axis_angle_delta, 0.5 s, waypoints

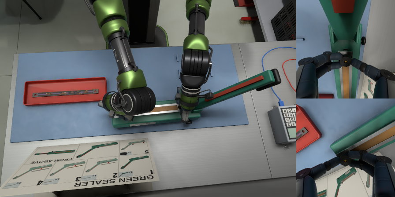R 660 -145 948, 0 0 -100, 42 91 0, 16, tips 0 -20 128, 12 14 130, -12 14 130. L 655 90 949, 0 1 -100, 100 -9 0, 18, tips 0 19 129, 12 -16 131, -12 -15 130. Base. Camera 877 -109 1756, -31 9 -95, 10 99 6

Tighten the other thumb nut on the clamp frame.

right position: 0.0 0.0 0.1; rotation: 0.00 0.00 1.00 30.7; gripper: 2.9; thumb: 0.0 -0.7 0.1; index: 0.0 0.8 0.0; middle: 0.0 0.7 0.0
left position: 0.1 0.1 0.0; rotation: -0.02 -0.01 1.00 31.3; gripper: 2.9; thumb: 0.0 0.6 0.0; index: 0.0 -0.6 0.0; middle: 0.0 -0.7 0.1
base: 0.0 0.0 0.0
